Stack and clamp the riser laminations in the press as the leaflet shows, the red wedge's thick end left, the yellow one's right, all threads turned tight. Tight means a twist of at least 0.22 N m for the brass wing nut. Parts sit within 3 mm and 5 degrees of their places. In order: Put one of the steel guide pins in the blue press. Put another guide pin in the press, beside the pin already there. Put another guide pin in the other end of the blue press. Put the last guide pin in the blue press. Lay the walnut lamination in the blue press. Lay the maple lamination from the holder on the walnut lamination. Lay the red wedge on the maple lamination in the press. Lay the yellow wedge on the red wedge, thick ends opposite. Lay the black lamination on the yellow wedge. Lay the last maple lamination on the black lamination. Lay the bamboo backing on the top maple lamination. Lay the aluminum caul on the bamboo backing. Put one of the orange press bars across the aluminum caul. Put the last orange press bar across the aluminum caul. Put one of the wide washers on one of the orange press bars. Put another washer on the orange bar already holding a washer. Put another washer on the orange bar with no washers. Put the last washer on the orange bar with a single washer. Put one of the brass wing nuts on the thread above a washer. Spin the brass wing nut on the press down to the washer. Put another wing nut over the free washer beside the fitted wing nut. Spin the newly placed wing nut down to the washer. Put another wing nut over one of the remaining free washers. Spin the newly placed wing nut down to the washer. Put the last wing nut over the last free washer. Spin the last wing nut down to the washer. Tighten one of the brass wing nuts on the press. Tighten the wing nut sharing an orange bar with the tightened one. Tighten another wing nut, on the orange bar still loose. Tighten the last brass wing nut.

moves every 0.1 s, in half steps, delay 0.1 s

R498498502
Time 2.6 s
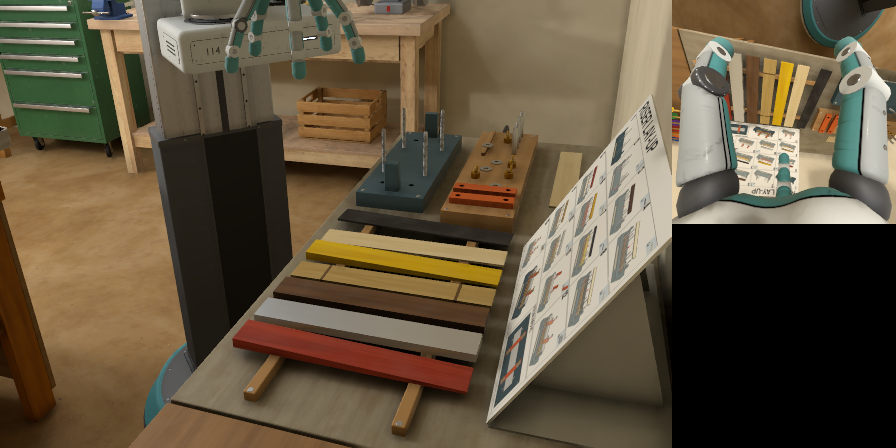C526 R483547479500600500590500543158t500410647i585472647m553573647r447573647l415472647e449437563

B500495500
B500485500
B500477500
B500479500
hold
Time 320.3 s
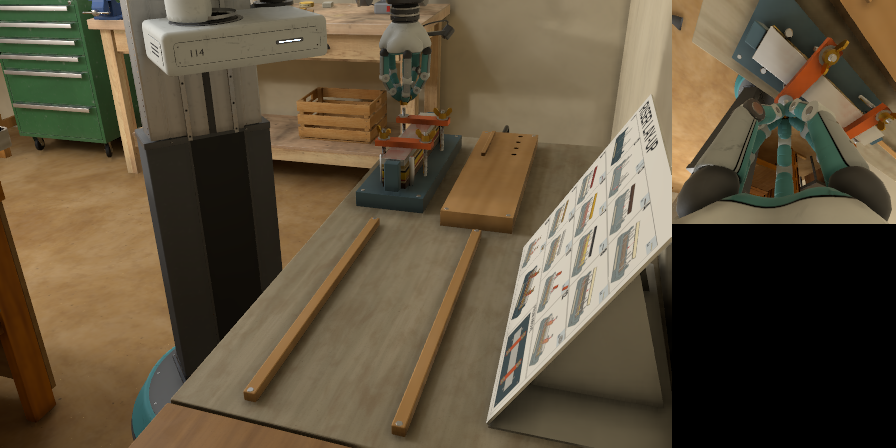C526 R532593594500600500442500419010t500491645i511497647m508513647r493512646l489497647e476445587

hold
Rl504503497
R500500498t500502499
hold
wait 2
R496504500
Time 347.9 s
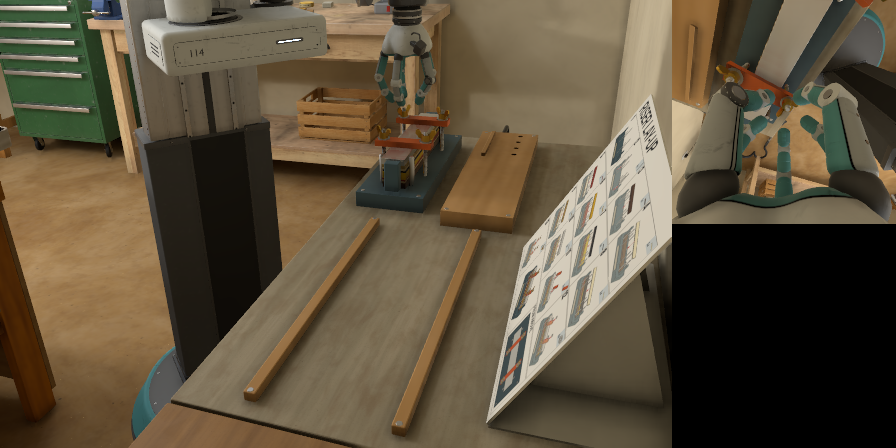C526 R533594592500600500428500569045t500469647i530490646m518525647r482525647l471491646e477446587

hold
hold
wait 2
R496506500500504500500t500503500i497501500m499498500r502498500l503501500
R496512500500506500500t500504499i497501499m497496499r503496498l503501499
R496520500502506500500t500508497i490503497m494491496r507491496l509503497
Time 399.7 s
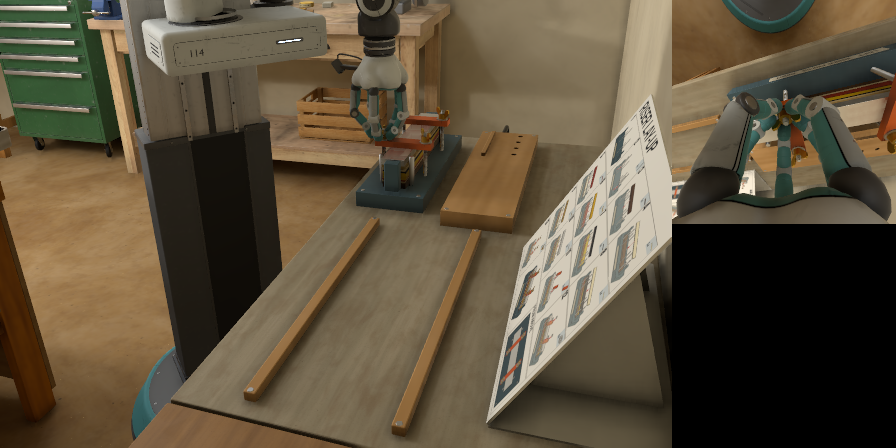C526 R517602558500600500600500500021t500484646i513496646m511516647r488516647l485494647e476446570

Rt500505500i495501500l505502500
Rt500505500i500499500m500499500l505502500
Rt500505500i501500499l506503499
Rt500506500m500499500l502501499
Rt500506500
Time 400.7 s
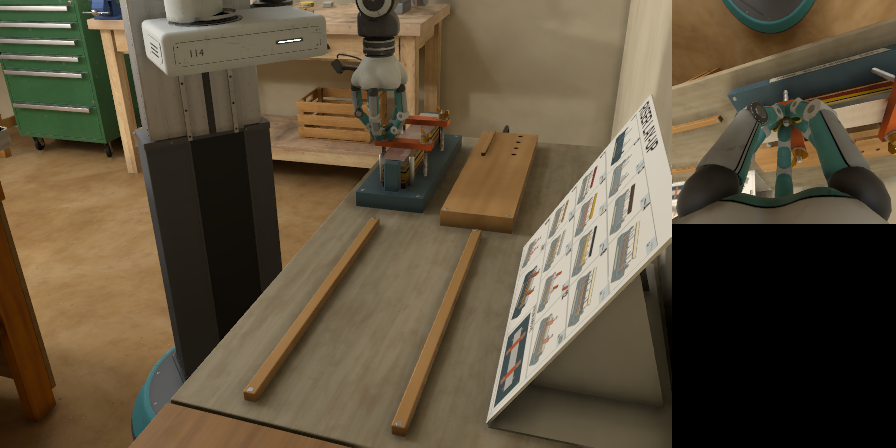C526 R517602558500600500600500500014t500492646i511497646m510515646r489515646l489497647e476446570

Rt500512492i483505489m490485490r510486490l520507486
Rt500514491i481505488m489484489r511484489l522507485
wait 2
R498496502500526500500t500512493i484505490m491487491r510487491l519506487
R498496504500552500500t500510494i487504492m493489493r508489493l517505490
R500498504500562498500i487504492m492490493
R500498504500558498500t500511493i485504491m489489492r508487492l519506488
R500498504500536500500t500512492i483505489m486489490r509485490l520506486
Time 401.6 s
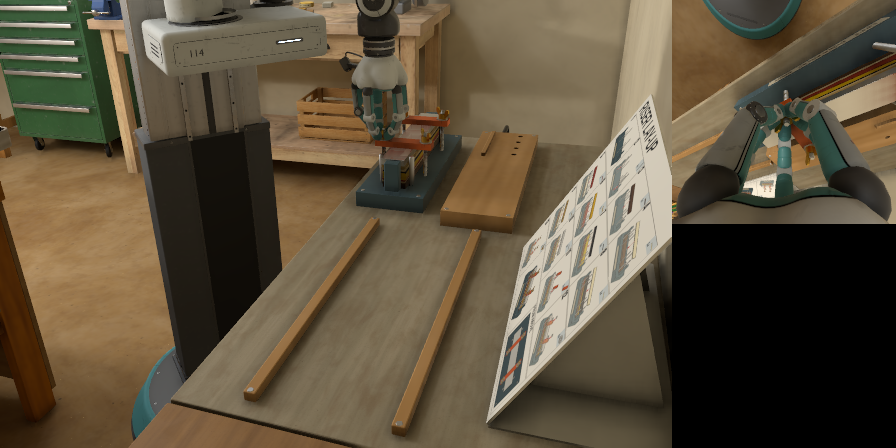C526 R517602558500600499595499469014t500492646i510497646m512513646r490516646l490497647e476446570

R500498502500514500500t500513492i482506488m485488490r510483489l521507486
Rt500513492l522506485
Rm485489490l522507485
hold
R500496500502520500500
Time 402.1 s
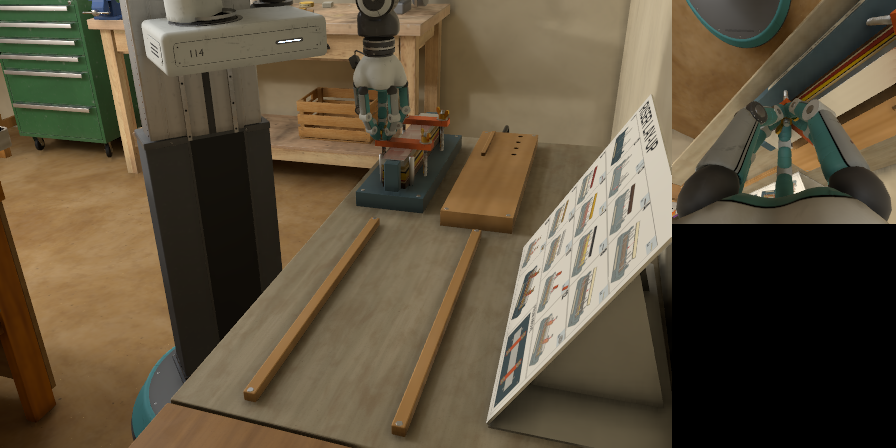C526 R517602559500600499589499454013t500492646i510497646m512512646r490516646l490497647e476446570

R500496502502558500500m485490490
R502498502500584498500t500511493i485505490m486492492r508485490l519506487
R502498502500590498500t500510494i487504492m487494494r507487492l517505489
R500496502500570500500r508486491
R500496500500534500500t500509495i488504492m488495494r507486492l516505490
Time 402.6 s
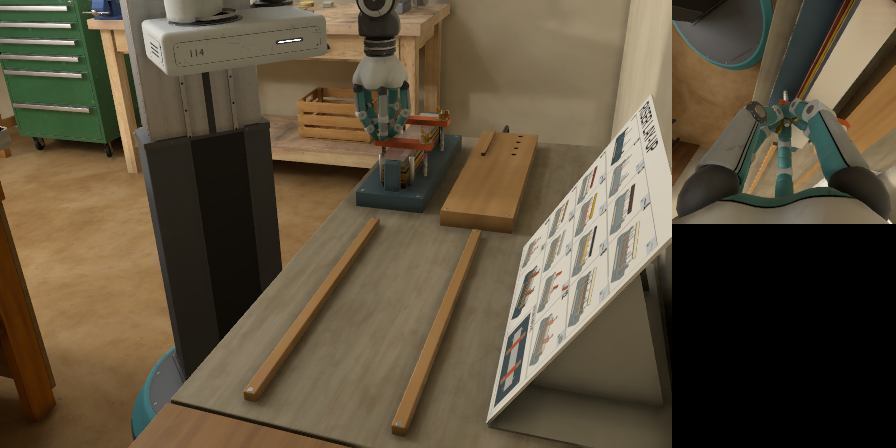C526 R518602559501600500552499415013t500492646i510497646m512513646r490516646l490497647e476446570

R498498500
Rt500510494i487504492m487494493r508485491l517505489
Rt500511493i485505490m485492492r509484490l519506488
R498498500500522500500t500513492i482505488m483490490r510482488l522507485
R500498500500560500500r511482488
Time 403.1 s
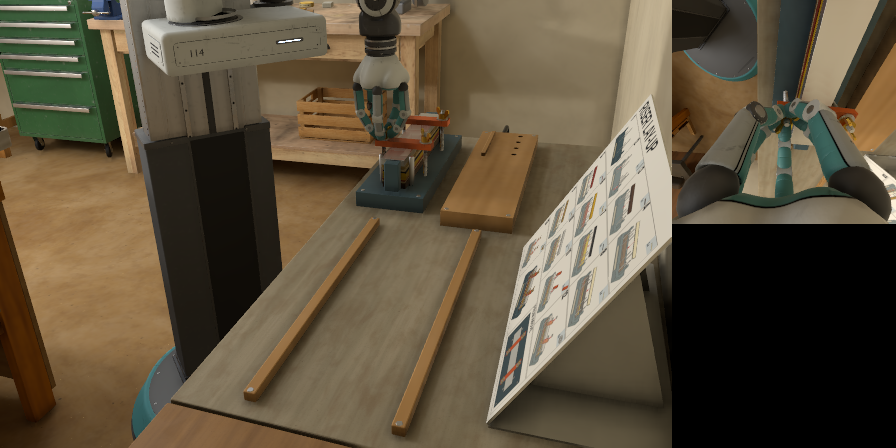C526 R518602559500600500537499407013t500492646i510497646m512513646r490516646l490497647e477446571

R500496500500584500500
R500496500502590498500
R500498498502572498500m483491490
R498496500500536500500r510482488
R496496500
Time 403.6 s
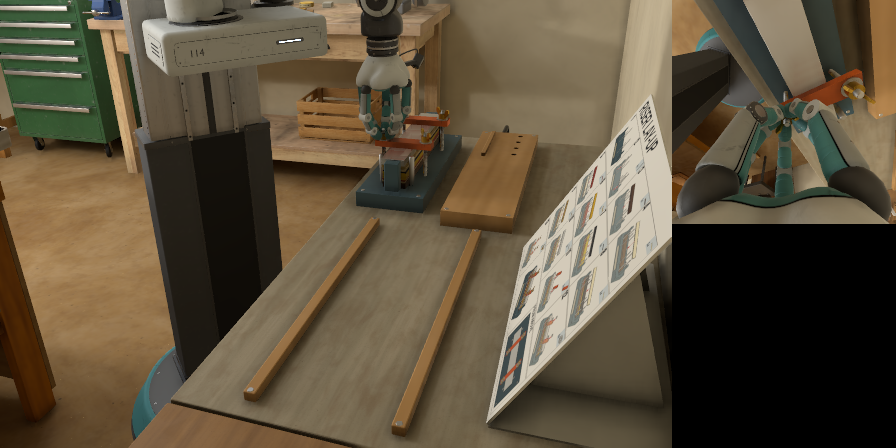C526 R519602559501600500471500404013t500493646i510497646m512513646r490516646l490497647e477446570

hold
hold
R496496500500538500500
R498496498500578500500
R498496498500592500500
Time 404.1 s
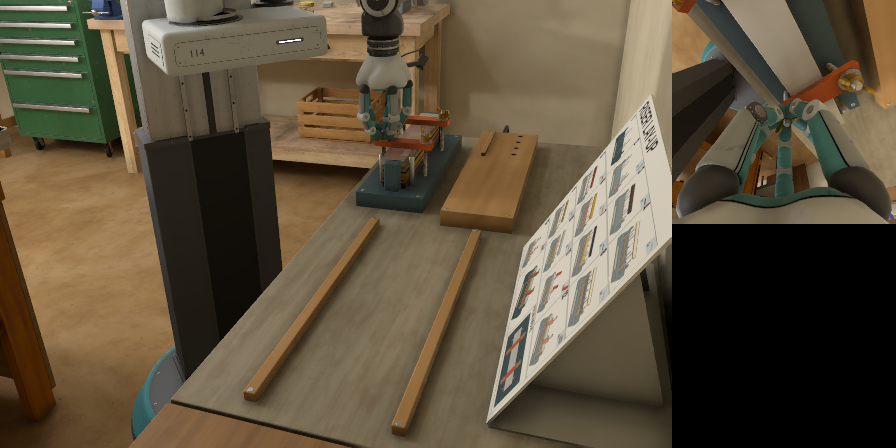C526 R519602559500600500452500412013t500493646i510497646m512513646r490516646l490497647e477447570

R498496498500586500500m482492490
R496496498500554500500
R494496500500520500500l522506485
Rr510481487l523505485
Rr511481487l522506485
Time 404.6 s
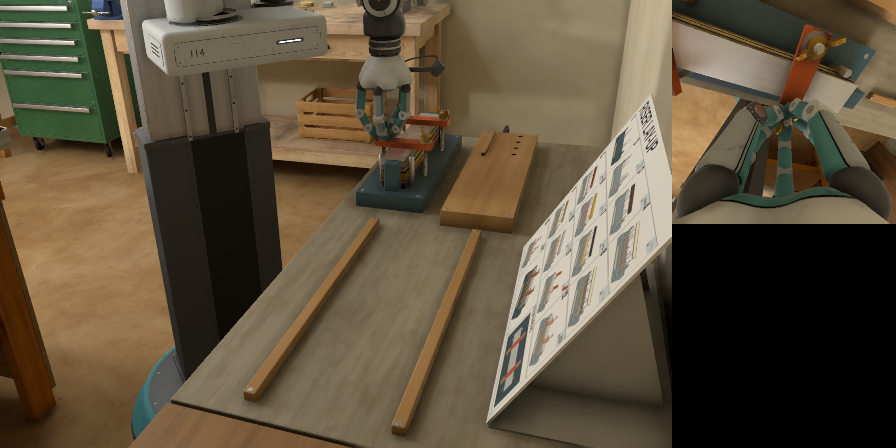C526 R520602559501600500416500446013t500493646i510497646m512513646r490516646l489497648e477447570

R494496502500506500500
R496496500500536500500
R496496498500570500500r510482488
R494496498500586500500
R494496498500584500500
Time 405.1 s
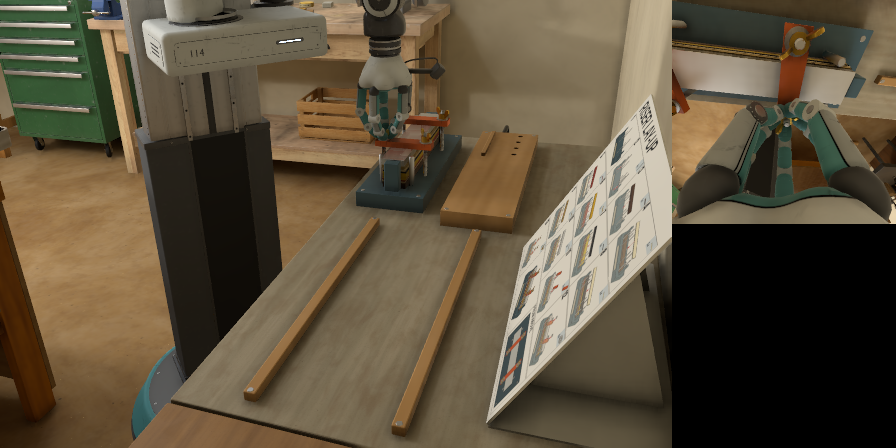C526 R520602558501600500404501471013t500492646i510497646m512513646r490516646l490497648e477447570

R494496500500552500500
R494496502500518500500
hold
Rm482493491
Rt500510494i486504491m490492493r508486491l517505489
Rt500503498i495502497m495498498r503495497l506502497
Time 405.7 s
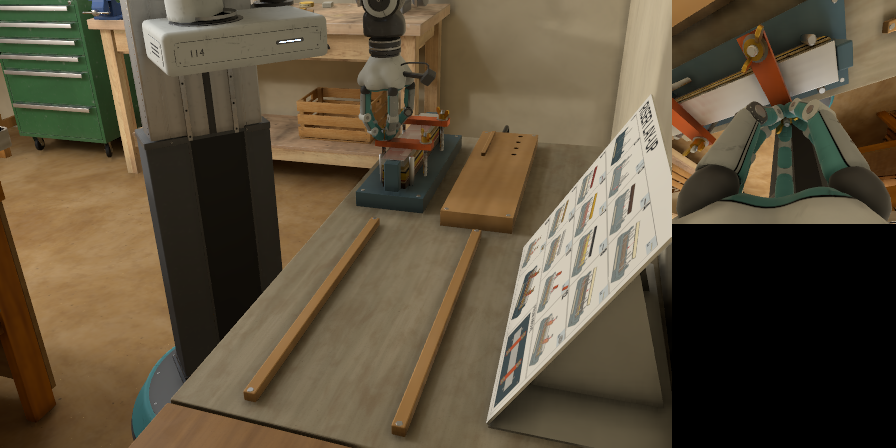C526 R520602557501600500400501510013t500492646i510497646m512513646r490516646l489497648e477447570

Rt500499500i501500500m500501500r499500500l499500500
Rm500501500r499500500
Rm500501500r499500500l499500500
Rt500500499i501501499r499501499
Rt500498499i502500499m500503499r498503499l498499499
Rt500492500i507499500m502507500r495505500l494498499
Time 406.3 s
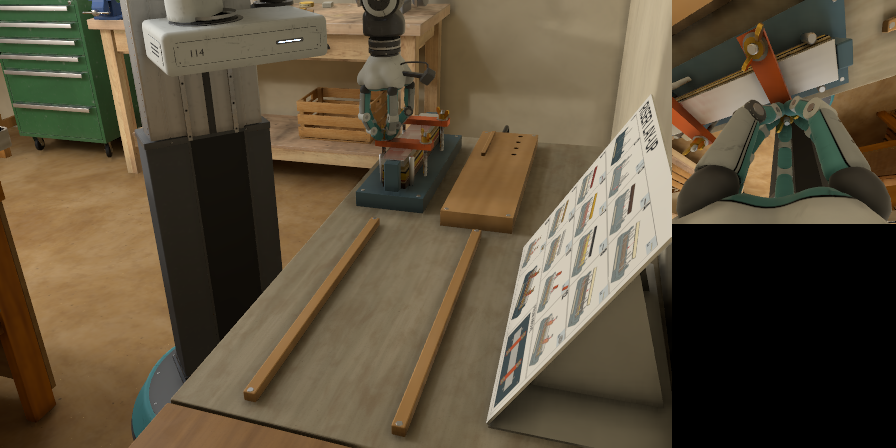C526 R520601558501600500401501510017t500490647i512495646m514514647r489517646l487497648e477447570

Rt500488500i512498500m505512500r493508501l490496499
Rt500486500i517497500m506511500r492509501l488496499
Rt500488500i518497500m505509500r493508501l489496500
Ri515497500m503504500r496504500
Ri503499501m501501500
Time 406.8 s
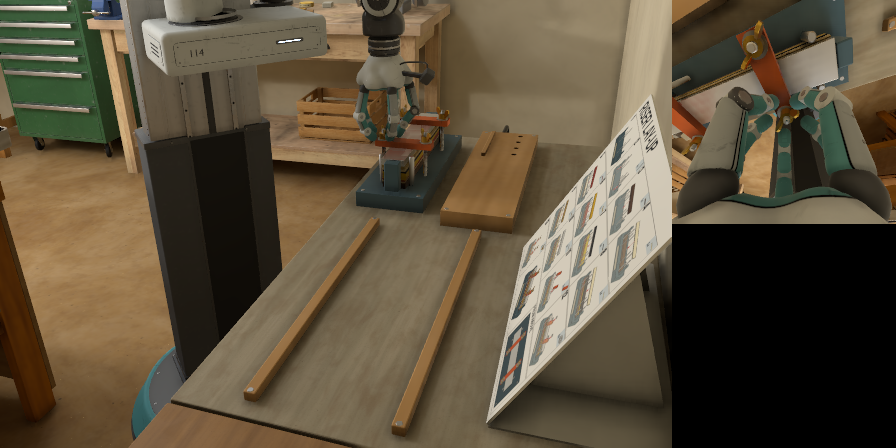C526 R520601558501600500400501510044t500475646i527492646m519526646r481527646l476493647e477447570

Ri497500501m499499500r500499500l499499500
Ri494501501m498498500r501498500
Rm498498500r502498500
R498496500m498497500r502498500
R498484500r502498500
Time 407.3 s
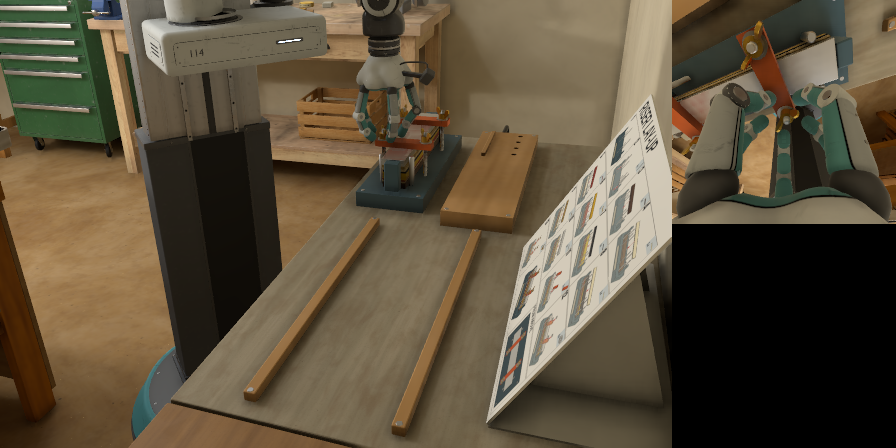C526 R520601558501600500400501510046t500471646i528491647m518525646r481527646l473491647e477446570

R498472502500496500500r502497500
R496466502500468500500
R496468500500436500500t500498500i502499500m501501501r500499500l498500500
R496478500500414500500r499501500
R496488500500404500500m501501500
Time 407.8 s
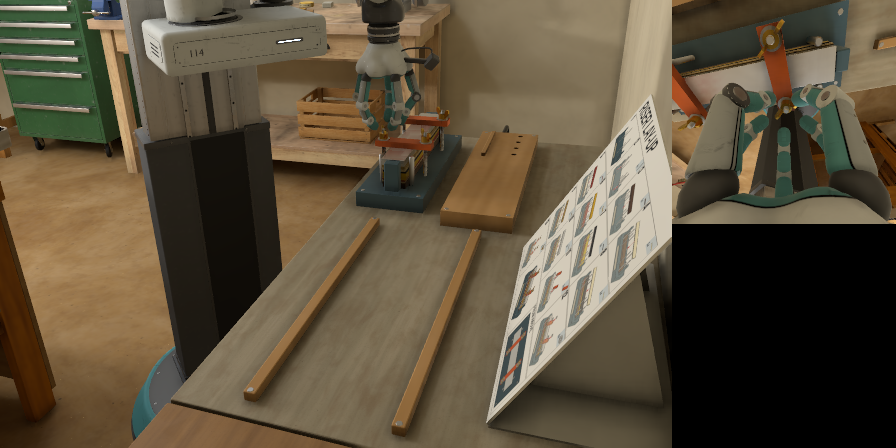C526 R519594558501600500403501477043t500470647i528491647m518524647r482524646l472491647e470443572

R496492500498400500500i501500500r500501500
R494494500498400500500
R494496500500400500500
R494496500500400500500
R496498500500398500500
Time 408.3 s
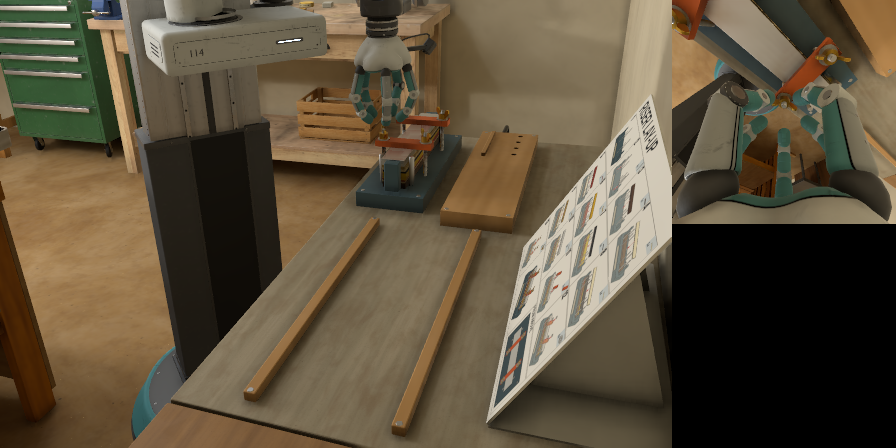C526 R519593558501600500462500408045t500469647i529490647m518525646r482525647l471491647e469442572

R496498500500398500500
R496498500498400500500
R494500500498400500500
R494500502500398500500
R496500500500398500500
